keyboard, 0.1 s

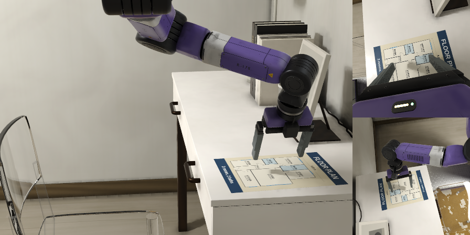R 258 573 1367, -7 90 42, 99 1 15, 110. Camera 1373, 0 33 94, 100 1 0

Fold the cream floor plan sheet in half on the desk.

> f5
